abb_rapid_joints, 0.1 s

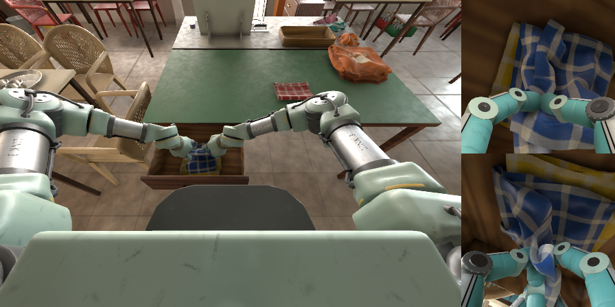R joints 78 10 -117 91 -145 41 118, 501 103 764, 29 47 -83, -92 36 -11, 1, tips 0 -9 143, 8 4 143, -8 2 143. L joints 85 39 -126 111 -152 61 38, 492 202 763, 35 -5 -94, 71 -63 30, 0, tips 0 10 143, 7 0 142, -7 -3 142. Torso joints 369. Base. Head 0 58. Camera 96 2 1389, 53 0 -85, 0 -100 0
T_ROB_R: MoveAbsJ [77.6,9.6,-117.2,91.5,-144.6,40.8,117.8], vmax, fine, tool0;
T_ROB_R: g_MoveTo 0.9;
T_ROB_R: Set_thumb [0.0,-8.5,142.9];
T_ROB_R: Set_index [8.0,4.0,143.5];
T_ROB_R: Set_middle [-7.6,1.9,142.7];
T_ROB_L: MoveAbsJ [85.1,39.2,-125.6,111.1,-151.8,60.9,38.1], vmax, fine, tool0;
T_ROB_L: g_MoveTo 0.4;
T_ROB_L: Set_thumb [0.0,9.7,142.5];
T_ROB_L: Set_index [7.2,-0.1,141.5];
T_ROB_L: Set_middle [-7.2,-2.9,141.5];
Set_torso [368.9];
Set_base [0.0,0.0,0.0];
Set_head [0.0,58.0];

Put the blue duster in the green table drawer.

T_ROB_R: MoveAbsJ [75.0,9.6,-117.5,90.5,-146.0,40.0,117.8], vmax, fine, tool0;
T_ROB_R: g_MoveTo 25.5;
T_ROB_R: Set_thumb [0.0,12.5,128.1];
T_ROB_R: Set_index [-21.9,-13.2,116.5];
T_ROB_R: Set_middle [21.4,-12.5,117.4];
T_ROB_L: MoveAbsJ [82.6,38.9,-125.9,110.5,-153.7,60.5,39.9], vmax, fine, tool0;
T_ROB_L: g_MoveTo 22.3;
T_ROB_L: Set_thumb [0.0,-10.9,128.3];
T_ROB_L: Set_index [-20.1,11.8,118.4];
T_ROB_L: Set_middle [19.8,11.3,119.2];
Set_torso [369.8];
Set_base [0.1,-0.1,0.0];
Set_head [-0.2,57.9];
